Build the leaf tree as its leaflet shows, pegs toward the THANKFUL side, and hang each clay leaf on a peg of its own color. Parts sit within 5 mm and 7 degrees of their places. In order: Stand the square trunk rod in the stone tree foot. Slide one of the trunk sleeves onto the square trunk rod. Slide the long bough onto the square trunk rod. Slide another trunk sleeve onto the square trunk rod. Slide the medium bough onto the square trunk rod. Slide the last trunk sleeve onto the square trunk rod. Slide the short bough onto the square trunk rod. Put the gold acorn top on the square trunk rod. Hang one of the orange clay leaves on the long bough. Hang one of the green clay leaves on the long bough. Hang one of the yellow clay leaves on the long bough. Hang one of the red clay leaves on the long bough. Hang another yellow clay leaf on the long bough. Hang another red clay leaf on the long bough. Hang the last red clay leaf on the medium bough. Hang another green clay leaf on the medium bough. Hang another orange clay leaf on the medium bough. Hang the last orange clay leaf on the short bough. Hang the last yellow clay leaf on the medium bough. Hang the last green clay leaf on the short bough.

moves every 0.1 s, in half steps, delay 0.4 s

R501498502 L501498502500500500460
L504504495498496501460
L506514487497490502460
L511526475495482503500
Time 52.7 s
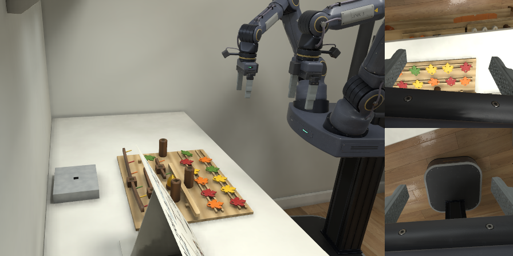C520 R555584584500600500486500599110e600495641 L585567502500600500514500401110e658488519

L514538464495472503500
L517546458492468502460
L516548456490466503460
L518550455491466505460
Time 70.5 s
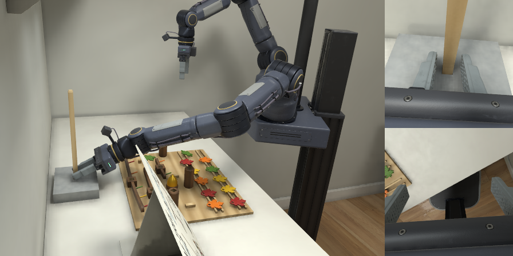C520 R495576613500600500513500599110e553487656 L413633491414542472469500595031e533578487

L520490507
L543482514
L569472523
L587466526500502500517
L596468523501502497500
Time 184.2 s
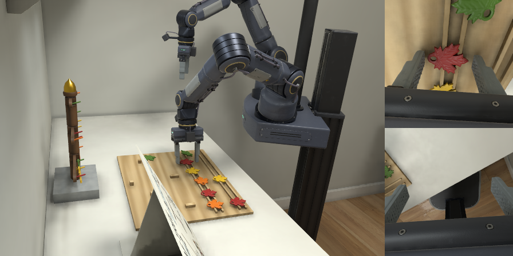C520 R495576613500600500513500599110e553487656 L502641536506598483595500530063e528532494

hold
hold
hold
L501498502500500500494
hold
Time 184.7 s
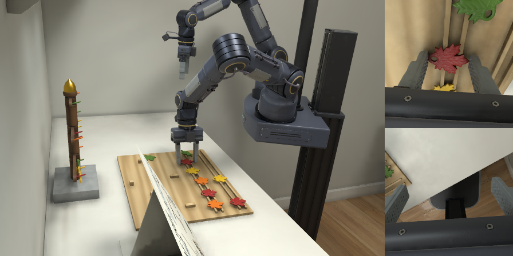C520 R495576613500600500513500599110e553487656 L502641536506598483595500531053e528532494

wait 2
L501480502499502503500e509492495
L493462500499500505500
L472462495495500515500
L449474492492500526500
L435482491490500531500
L432486491490500534500
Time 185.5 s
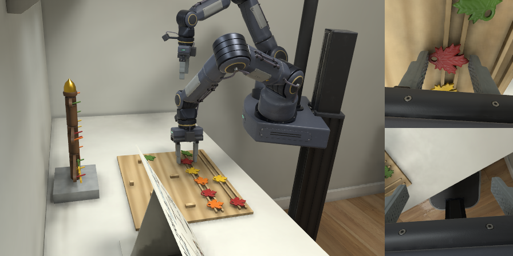C520 R495576613500600500513500599110e553487656 L502639536505599483595500530053e529531494

L429488490488500535500e488504507
L431488489490500534500e487514505
L431488489490500534500e485514506
L432486491488500535500e483514507
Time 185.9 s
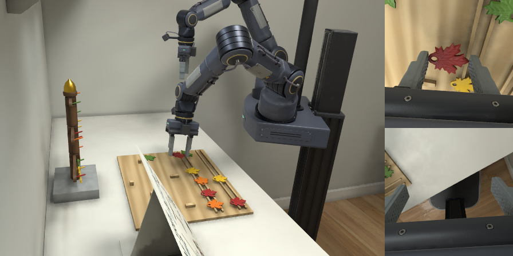C520 R495576613500600500513500599110e553487656 L492633535489597479594517530053e530526496

L432486491489500537500e482522508
L432486491490500534500e482526506
L434484490490500534500
L435484491490500534500
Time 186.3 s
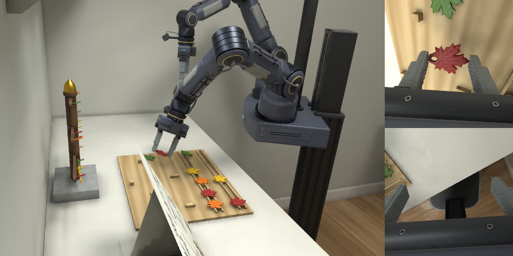C520 R495576613500600500513500599110e553487656 L478631532468591472588539528053e527528498

L434484490488500535500
L437484490488500535500
L435482491488500535500
L435482491490500534500
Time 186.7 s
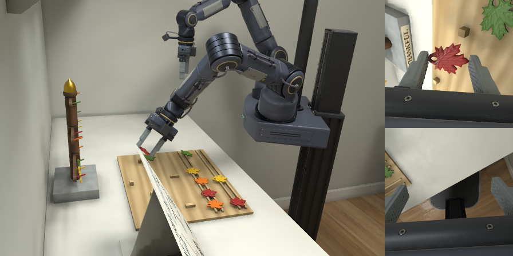C520 R495576613500600500513500599110e553487656 L461628530444575464572565523053e523533499

L435484491490500534500e481546511
L437484490490500534500e480552514
L438482492490500534500
L438482492490502534500
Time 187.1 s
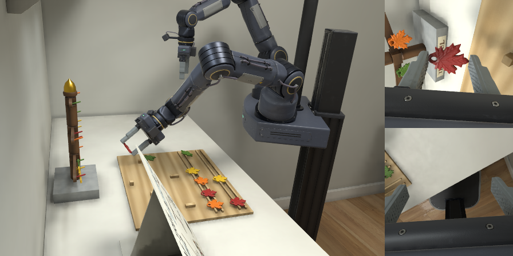C520 R495576613500600500513500599110e553487656 L446625527428555458553583517053e518540502

L434484490490502531500
L436486486492500526500
L450488485495500515500
L468494484497500506500
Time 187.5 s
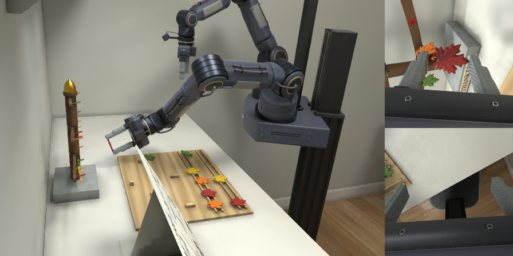C520 R495576613500600500513500599110e553487656 L434623525418535455534594511053e514550505

L485496490
hold
L501498502
hold
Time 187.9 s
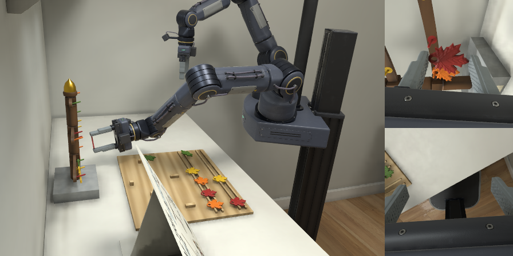C520 R495576613500600500513500599110e553487656 L418619522412513454513599504053e511558510

L501498502
L492492498
L483486494
L478488494
L479498496
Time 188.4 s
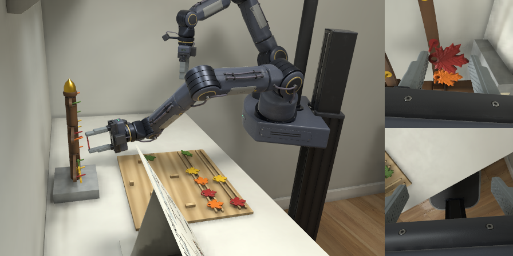C520 R495576613500600500513500599110e553487656 L416619521412512454512599504053e510558511

L481502495
L485502495
L494500497
hold
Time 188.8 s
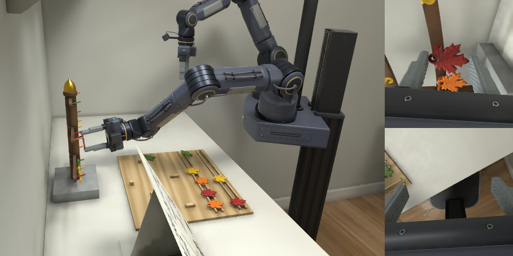C520 R495576613500600500513500599110e553487656 L411618520412512454512599504053e510558511

hold
hold
L501496502
L501496502500500500510
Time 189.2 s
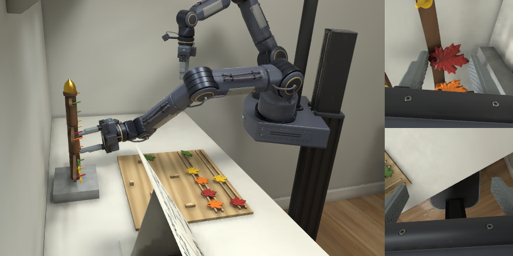C520 R495576613500600500513500599110e553487656 L408619519412512454512599504053e509560513

hold
hold
hold
hold
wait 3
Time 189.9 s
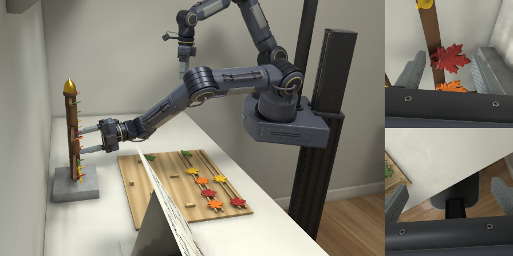C520 R495576613500600500513500599110e553487656 L408619519412512454512599504063e509560513

L519496510
L542494520502500499500
L562494524504500491500
L578496522507502484500
